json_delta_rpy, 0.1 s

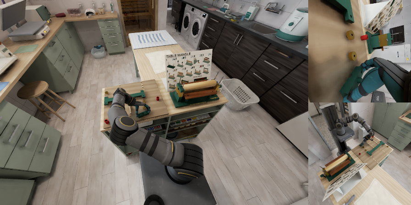R 431 126 35, -49 -10 -87, 21 -98 -1, 76, tips 13 -8 104, 18 81 105, 4 81 105. Base. Head -13 52. Camera 13 143 685, 60 -14 -79, -23 -97 0

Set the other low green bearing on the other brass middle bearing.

{"arm": {"position": {"x": 2.2, "y": -13.7, "z": 12.5}, "rotation": {"roll": 0.0, "pitch": 0.1, "yaw": 2.5}, "grip": 0.77}}
